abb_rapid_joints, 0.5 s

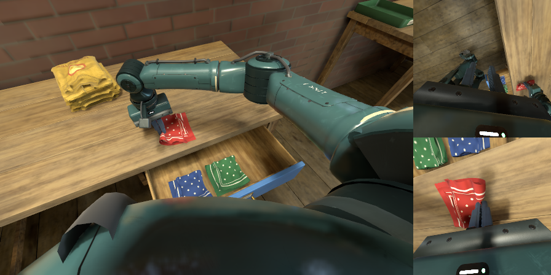R joints 74 13 -86 72 72 -92 60, 517 -64 842, -1 -13 -99, 3 99 -13, 2. L joints 98 90 -65 131 112 -109 -78, 281 348 1094, 7 -5 -100, 83 -55 9, 29. Torso joints 384. Base. Head -25 52. Camera 97 -32 1305, 56 -26 -79, -42 -91 0
T_ROB_R: MoveAbsJ [74.1,13.4,-85.9,71.7,71.7,-92.1,60.3], vmax, fine, tool0;
T_ROB_R: g_MoveTo 2.2;
T_ROB_L: MoveAbsJ [98.4,90.3,-65.1,131.1,112.3,-109.5,-77.8], vmax, fine, tool0;
T_ROB_L: g_MoveTo 28.5;
Set_torso [384.1];
Set_base [0.0,0.0,0.0];
Set_head [-25.0,51.9];

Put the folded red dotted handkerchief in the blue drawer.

T_ROB_R: MoveAbsJ [76.4,15.4,-84.0,75.0,73.4,-95.4,60.8], vmax, fine, tool0;
T_ROB_R: g_MoveTo 0.4;
